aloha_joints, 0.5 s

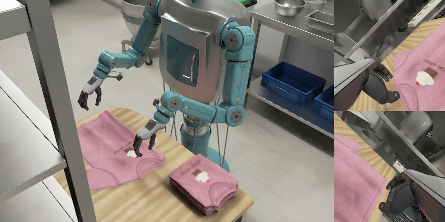R joints 19 17 -19 114 4 -80 24, 506 -194 896, 11 0 -99, 99 0 11, 40, tips 15 19 124, 21 74 125, 4 74 125. L joints 19 16 -20 114 3 -80 25, 505 188 895, 12 0 -99, -99 0 -12, 40, tips 15 -19 124, 21 -74 125, 4 -75 125. Torso joints 341. Base. Camera 1082 957 1848, -52 -58 -62, -74 67 0
[0.330, 0.281, -0.350, 1.997, 0.047, -1.404, 0.434, 0.42, 0.015, -0.019, 0.124, 0.021, -0.074, 0.125, 0.004, -0.075, 0.125, 0.328, 0.291, -0.330, 1.995, 0.075, -1.399, 0.418, 0.41, 0.015, 0.019, 0.124, 0.021, 0.074, 0.125, 0.004, 0.074, 0.125, 0.341, 0.000, 0.000, 0.000]

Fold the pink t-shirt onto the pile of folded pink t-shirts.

[0.529, 0.223, -0.351, 1.655, 0.121, -1.351, 0.371, 0.42, 0.015, -0.019, 0.124, 0.021, -0.075, 0.125, 0.004, -0.075, 0.125, 0.530, 0.223, -0.348, 1.654, 0.126, -1.355, 0.362, 0.42, 0.016, 0.019, 0.124, 0.021, 0.074, 0.125, 0.004, 0.075, 0.125, 0.341, 0.000, 0.000, 0.000]
